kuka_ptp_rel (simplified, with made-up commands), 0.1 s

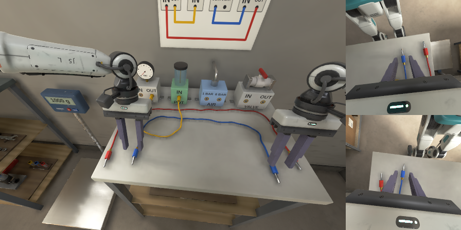R joints 117 66 -124 110 -70 90 46, 339 -332 53, -31 3 -95, 12 99 0, 40. L joints 109 27 -118 95 -59 81 52, 397 134 52, -31 3 -95, 10 100 0, 40. Torso joints 363. Base. Head 0 46. Camera 151 0 454, 70 0 -72, 0 -100 0

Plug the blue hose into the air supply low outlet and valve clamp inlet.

R: PTP_REL {A1 -1.40, A2 -0.39, A3 -0.14, A4 -0.32, A5 -0.74, A6 -1.26, A7 -0.08}
L: PTP_REL {A1 -1.03, A2 -0.28, A3 -0.47, A4 -0.17, A5 -0.74, A6 -1.02, A7 0.01}
